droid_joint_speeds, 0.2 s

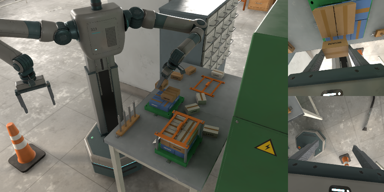R joints -7 111 -6 131 -82 66 -140, 382 -465 283, 0 0 -100, 0 -100 0, 128. L joints 56 68 -76 130 -86 83 89, 328 292 143, -36 -22 -91, 51 -86 0, 83. Torso joints 808. Base. Camera 1507 -358 1070, -73 32 -61, 43 90 -4

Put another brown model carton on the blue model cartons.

[0.00, 0.00, 0.00, 0.00, 0.00, 0.00, 0.00, 0.00, -0.08, -0.03, -0.04, -0.10, -0.06, -0.04, -0.04, 0.43, 0.000, 0.000, 0.000, 0.00]
